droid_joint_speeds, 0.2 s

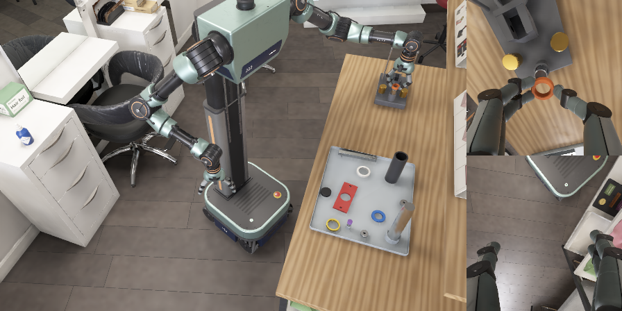R joints -49 31 119 22 -68 -34, 159 -338 816, 0 0 -100, 64 77 0, 126, tips 0 -75 146, 12 74 147, -12 74 147. L joints 19 48 70 -136 96 -17, 464 576 975, -2 0 -100, 100 -4 -2, 25, tips 0 21 145, 12 -21 146, -12 -21 146. Torso joints 850. Base. Camera 898 -889 2129, -48 43 -77, 72 69 -6

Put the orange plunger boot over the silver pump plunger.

[0.00, 0.00, 0.00, 0.00, 0.00, 0.00, 0.00, 0.000, 0.000, 0.000, 0.000, 0.000, 0.000, 0.000, 0.000, 0.000, -0.02, 0.01, -0.17, 0.01, -0.14, -0.12, 0.92, 0.000, 0.000, 0.000, 0.000, 0.000, 0.000, 0.000, 0.000, 0.000, 0.000, 0.000, 0.000, 0.00]
